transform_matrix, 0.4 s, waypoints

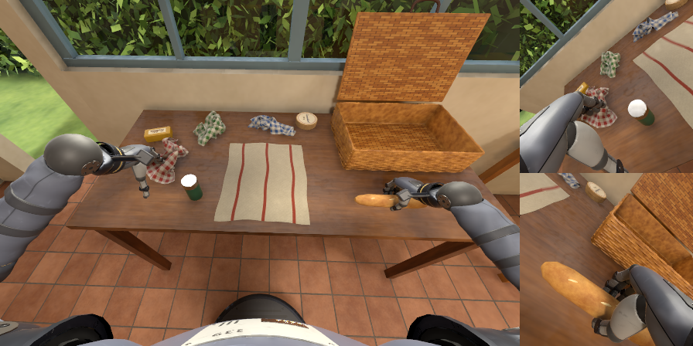R 466 -444 78, 0 0 -100, 100 -3 0, 39, tips 16 20 124, 21 74 125, 4 74 125, -13 73 122, -28 71 109. L 460 300 223, 0 0 -100, -100 0 0, 96, tips 15 12 123, 21 -106 124, 4 -106 125, -13 -107 122, -28 -104 102. Base. Head 0 52. Camera 125 0 665, 62 0 -79, 0 -100 0
right matrix: 0.029 1.000 0.000 0.466 1.000 -0.029 -0.003 -0.444 -0.003 0.000 -1.000 0.078; gripper: 0.039; thumb: 0.016 0.020 0.124; index: 0.021 0.074 0.125; middle: 0.004 0.074 0.125; ring: -0.013 0.073 0.122; little: -0.028 0.071 0.109
left matrix: 0.002 -1.000 -0.002 0.460 -1.000 -0.002 0.001 0.300 -0.001 0.002 -1.000 0.223; gripper: 0.096; thumb: 0.015 0.012 0.123; index: 0.021 -0.106 0.124; middle: 0.004 -0.106 0.125; ring: -0.013 -0.107 0.122; little: -0.028 -0.104 0.102
base: 0.000 0.000 0.000
head: 0.001 0.907

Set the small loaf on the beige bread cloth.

right matrix: 0.029 1.000 -0.001 0.481 1.000 -0.029 -0.002 -0.375 -0.002 -0.001 -1.000 0.091; gripper: 0.024; thumb: 0.016 0.030 0.123; index: 0.021 0.067 0.124; middle: 0.005 0.072 0.125; ring: -0.013 0.070 0.121
